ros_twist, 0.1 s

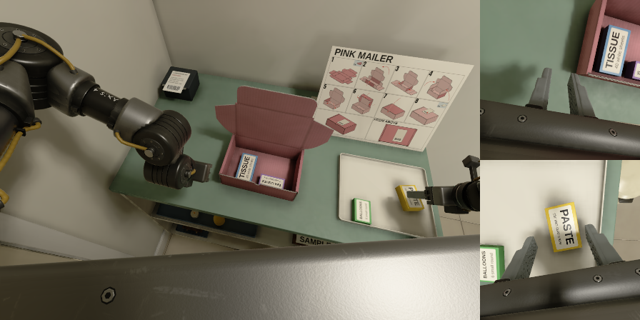R 331 -564 86, 39 -2 -92, -4 -100 0, 68. L 437 96 130, 46 -15 -88, -31 -95 0, 24. Base. Camera 117 -4 730, 49 -3 -87, -6 -100 0

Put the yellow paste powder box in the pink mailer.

right_twist: {linear: {x: 0.000, y: 0.000, z: 0.000}, angular: {x: 0.00, y: 0.00, z: 0.00}}
right_gripper: {position: 0.068}
left_twist: {linear: {x: 0.000, y: 0.000, z: 0.000}, angular: {x: 0.00, y: 0.00, z: 0.00}}
left_gripper: {position: 0.024}
cmd_vel: {linear: {x: 0.000, y: 0.000}, angular: {z: 0.00}}
